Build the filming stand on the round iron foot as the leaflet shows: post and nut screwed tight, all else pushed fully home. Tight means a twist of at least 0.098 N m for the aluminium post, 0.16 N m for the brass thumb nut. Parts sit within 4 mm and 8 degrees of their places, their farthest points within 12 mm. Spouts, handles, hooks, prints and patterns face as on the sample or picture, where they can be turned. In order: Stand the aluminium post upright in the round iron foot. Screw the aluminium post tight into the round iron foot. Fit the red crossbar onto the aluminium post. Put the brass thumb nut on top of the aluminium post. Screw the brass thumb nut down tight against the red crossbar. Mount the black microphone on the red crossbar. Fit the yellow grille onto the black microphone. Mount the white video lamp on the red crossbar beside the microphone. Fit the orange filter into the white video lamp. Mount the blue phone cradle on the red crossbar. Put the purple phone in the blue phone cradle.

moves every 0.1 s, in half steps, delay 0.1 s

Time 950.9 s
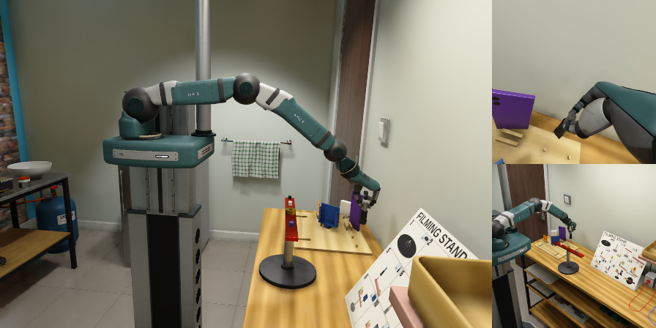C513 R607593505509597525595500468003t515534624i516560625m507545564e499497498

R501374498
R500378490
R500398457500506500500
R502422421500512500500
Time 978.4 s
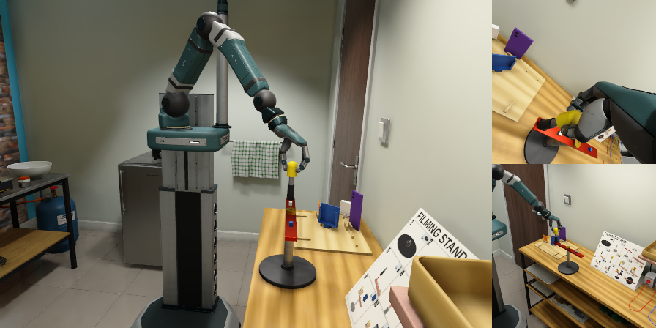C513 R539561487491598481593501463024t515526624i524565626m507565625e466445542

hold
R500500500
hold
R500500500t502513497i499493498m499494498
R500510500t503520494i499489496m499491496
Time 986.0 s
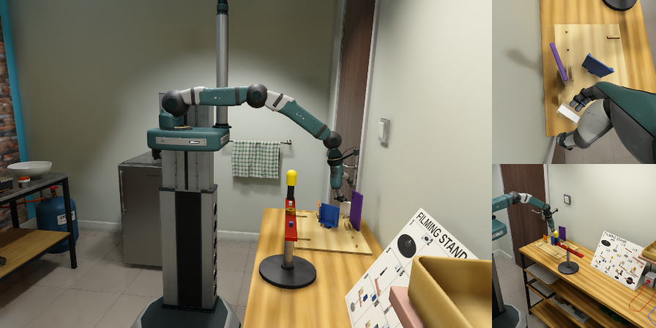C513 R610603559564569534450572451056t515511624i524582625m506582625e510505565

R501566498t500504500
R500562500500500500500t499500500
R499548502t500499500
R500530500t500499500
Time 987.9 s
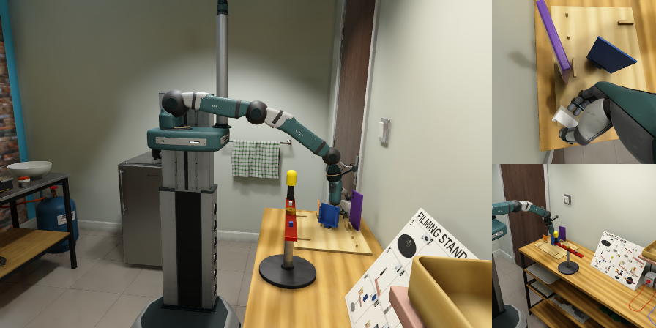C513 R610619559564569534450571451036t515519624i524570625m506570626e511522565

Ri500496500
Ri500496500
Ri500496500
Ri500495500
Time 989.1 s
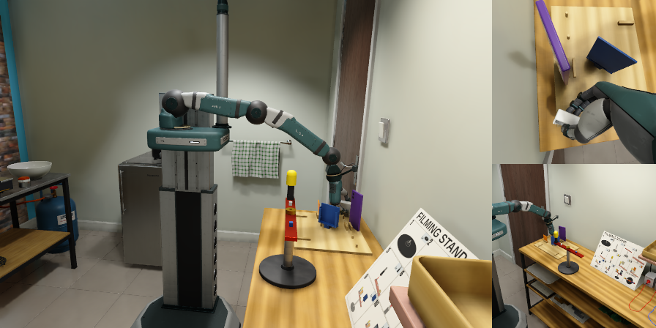C513 R610619559564569534450571451021t515528623i523561624m506567624e511521565

R494498495t500505499
R495498494500502500500t500505499i500495499m500498500
R495498494i500494499m500497500
R494496495t501506499
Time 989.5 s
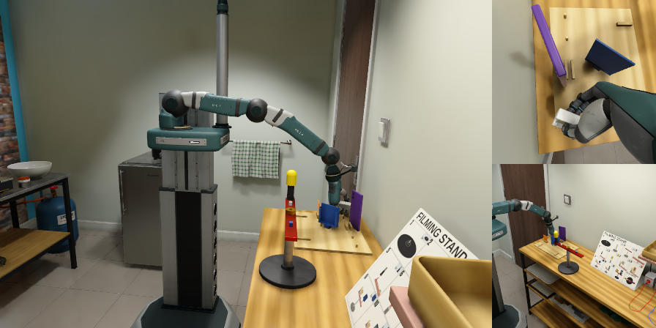C513 R609619558564569534449571452018t515529623i524559625m506565624e511519564

R494496495i499494498m500496499
R494496495t501507499i499494498
R495496496
Rt501508499i499494498m500496499
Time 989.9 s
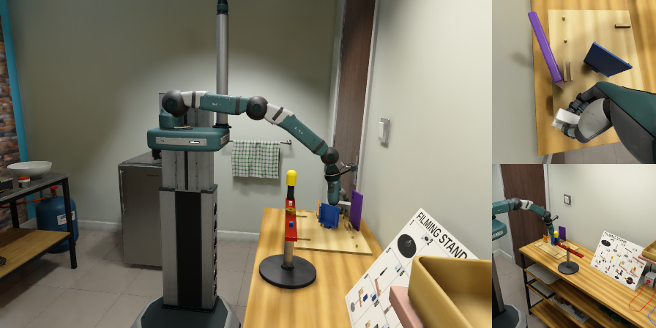C513 R608619557564569534449571452017t515529623i524558625m506564625e511517564

R498492499i499493498
R498480499
R498466499
R496456499500498500500
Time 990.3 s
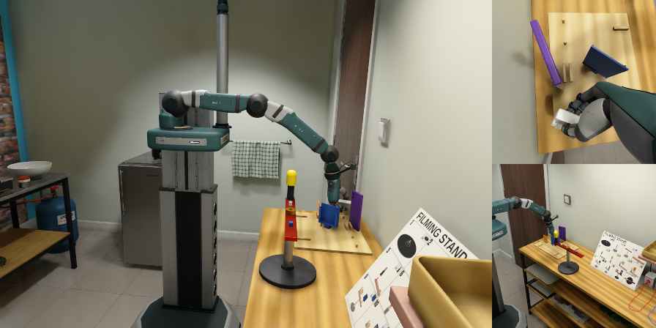C513 R607616557564569534449571452017t515529624i524558625m507563625e511514564

R486438502497486500500
R472418501494470498500t501509498i498493498m499495498
R459408501488454496500
R446412504485442496500
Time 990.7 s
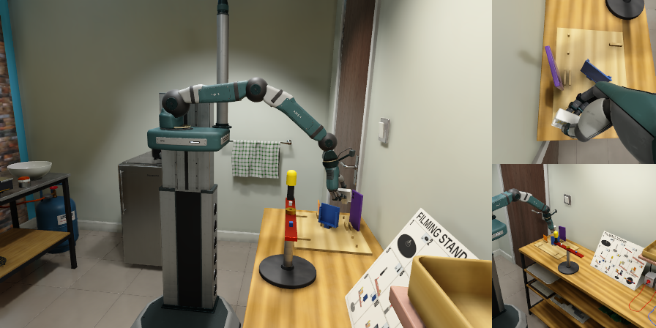C513 R603601557560569541458570442017t515529624i524558626m506563625e509499563

R442420506482436497500
R444422507482436497500
R444422510481436495500
R445420513480436497500
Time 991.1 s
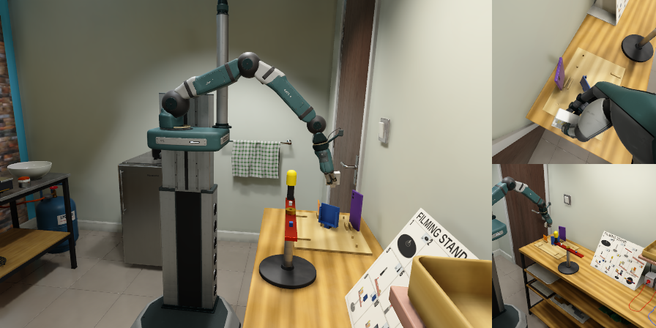C513 R590584559540574555493562422016t515529624i524558626m506563625e501475563

R445420513480434497500
R445422516478434499500
R445424519478436499500
R446424522478436499500
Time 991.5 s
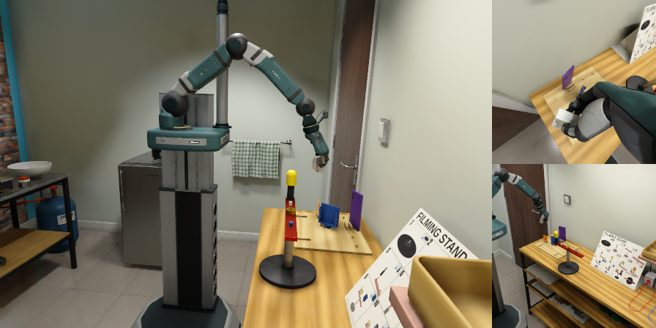C513 R576566562512583555538547421016t515529624i524558626m506563625e487455564

R445424523477436497500
R443426525477436497500
R443430525477438497500
R446434524478442499500
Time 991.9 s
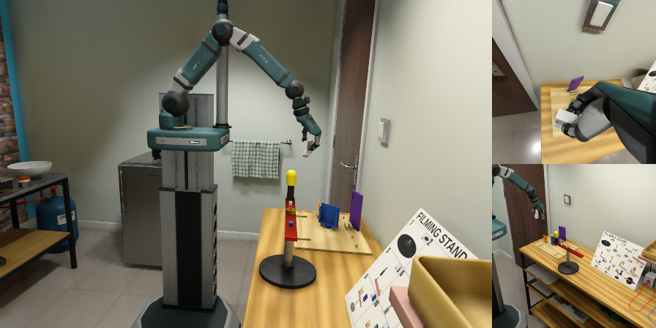C513 R565552566493590543569535437016t515529624i524558626m506563625e476445567

R460452520484458498500
R481478511493480500500
hold
hold
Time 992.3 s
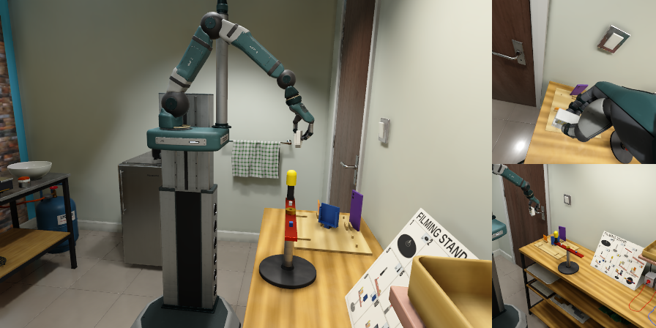C513 R557544568485594531584529453016t515529624i524558626m506563625e465439569

hold
hold
hold
R500498500 B504500500
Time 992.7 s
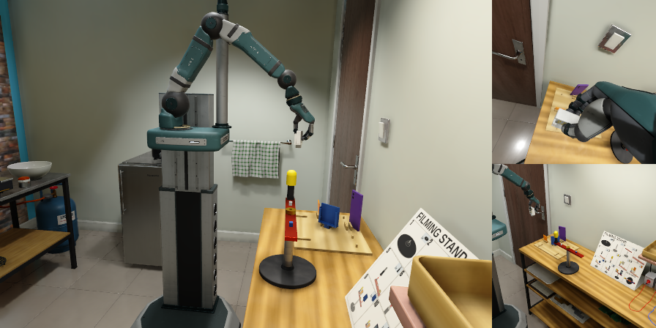C513 R557544568485594531583529453016t515529624i524558626m506563625e466439569

B510500500
B517500500
B524500500
Rt502509498i499492497 B532500500
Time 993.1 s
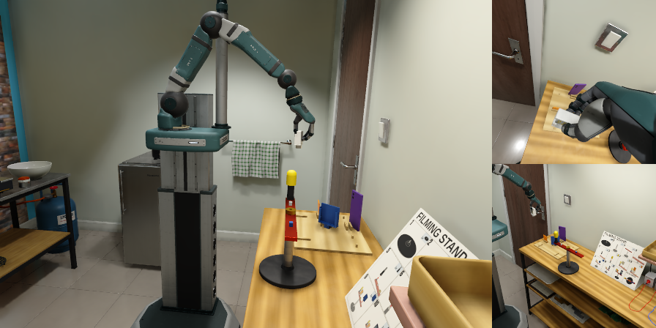C513 R557544562485594531583529453016t515529624i524558626m506563625e465439562

B539500500
B544500499
B550500499
B555500499
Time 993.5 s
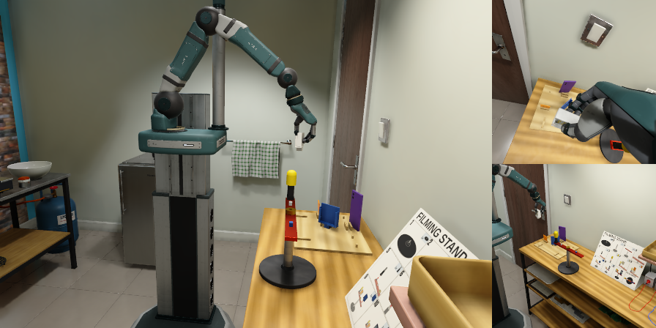C513 R555544546485594531583529453016t516529624i524557625m506563625e463439549

B560500500
B564500499
B567500499
B569500499
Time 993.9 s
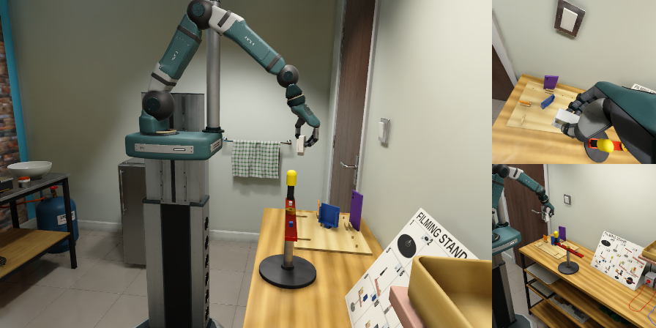C513 R552544520485594531583529453016t516529624i524557625m506563625e461439524

B571500500
B573500499
B574500499
B573500499
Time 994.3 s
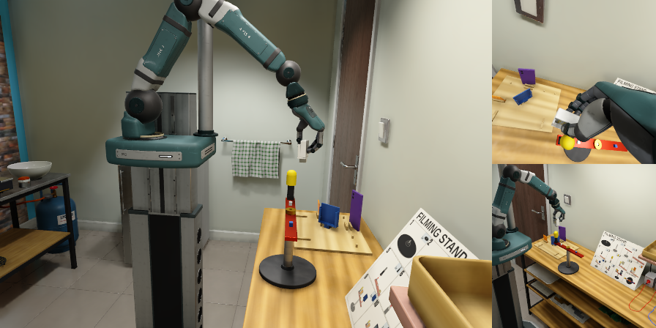C513 R549544489485594531583529453016t516529624i524557625m506563625e457439494

B572500499
B570500499
B567500499
B564500500
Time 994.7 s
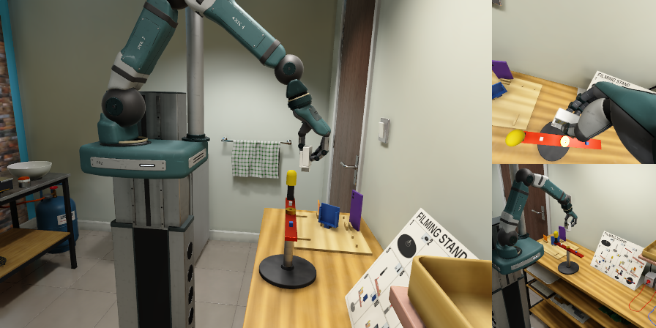C513 R545544458485594531583529452016t516529624i524557625m506563625e454439463

B560500500
B556500499
B551500499
B546500499
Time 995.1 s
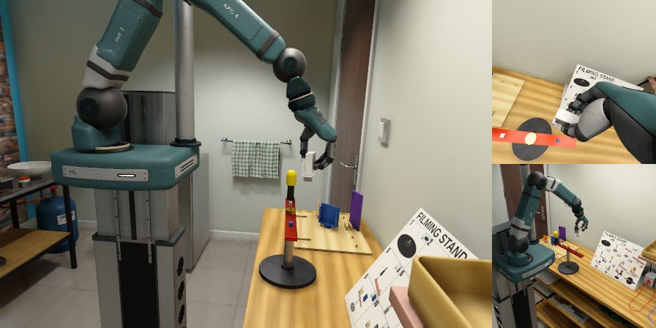C513 R542544432485594531583529452016t516529624i524557625m506563625e450439437

B539500500
B533500500
B526500500
B519500500
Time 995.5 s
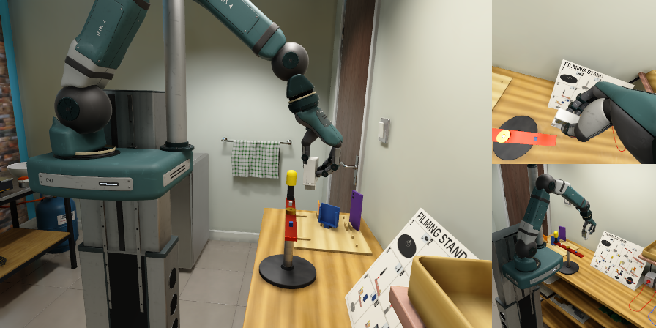C513 R540544416485594531583529452016t516529624i524557625m506563625e448439419

B512500500
hold
B501500509
B499500524
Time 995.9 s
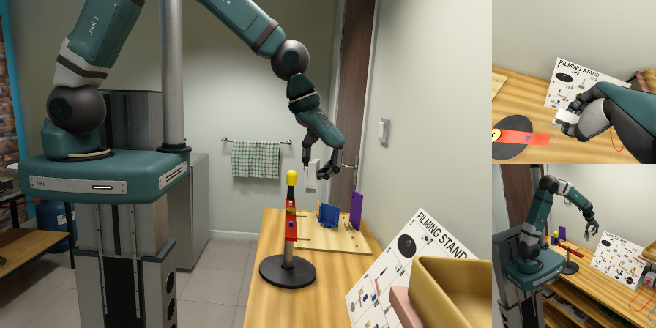C513 R540544412485594532583529452016t516529624i524557625m506563625e448439413

B500500542
R499500502 B500500556
B500500565
R500498503t500509498i498491497m501497499 B500500568
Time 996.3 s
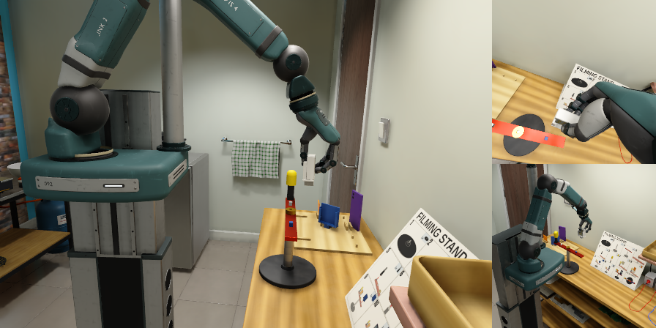C513 R541544430481594529589529464016t516529624i524557625m506563625e450439418

B500500567
B500500561
B500500550
R498500499 B500500536
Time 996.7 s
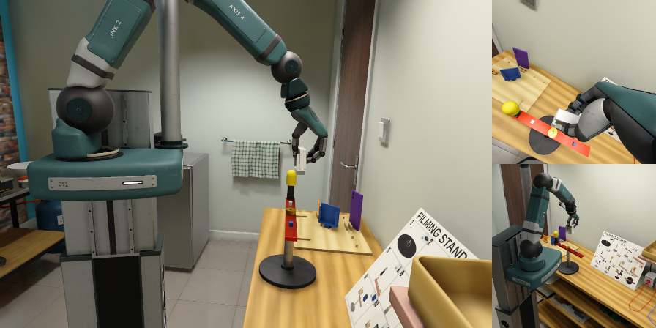C513 R539544455476594525594529481016t515529624i524557626m507563625e452439426

R500500497 B500500519
hold
R500498497
hold
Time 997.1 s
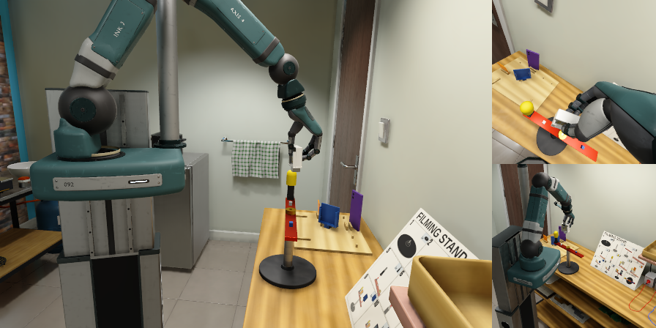C513 R538544461475594524595529486016t515529624i524557626m507563625e452439429

hold
hold
R501526516504508501500
R502554534509518504500t502509498i498492497
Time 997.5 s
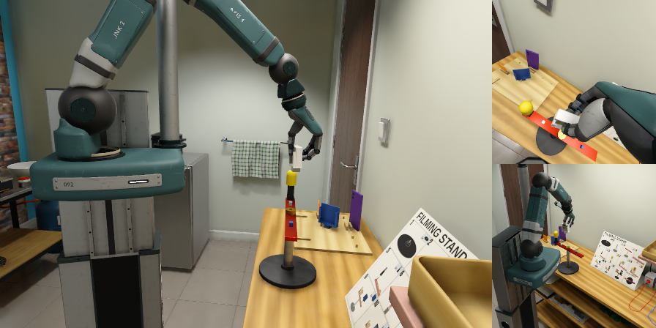C513 R538545461475594524595529485016t515529624i524557626m507563625e452439429

R500578546511522506500
R500588546512520504500
R498588529509514502500
R497574510
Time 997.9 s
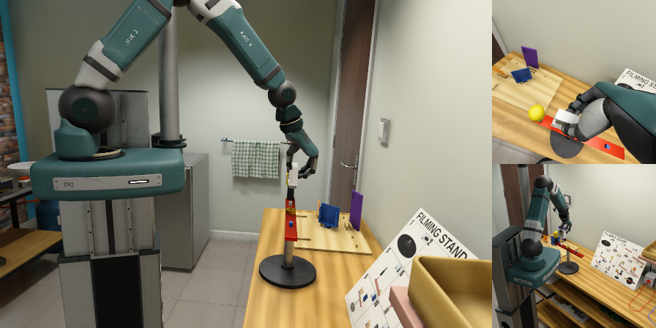C513 R538564471476590536590534473016t515528624i524557626m507563625e463447435

R499544502
hold
hold
hold
